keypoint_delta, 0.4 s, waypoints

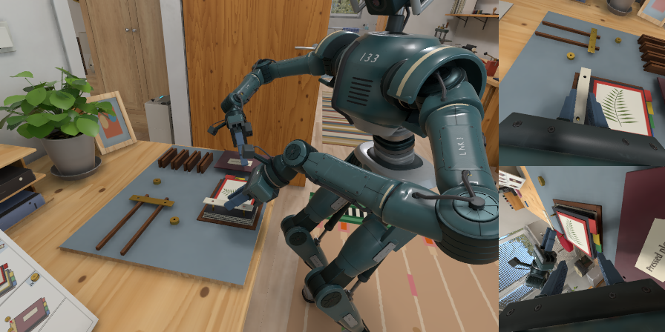R -7 394 768, 20 53 -83, 10 83 55, 56. L -31 412 567, -71 69 16, 22 0 97, 21. Base. Camera 1255, 1 48 88, 100 -3 0

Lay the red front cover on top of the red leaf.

R464499587530432490517490484 L499500504497501480506501520 B500500500
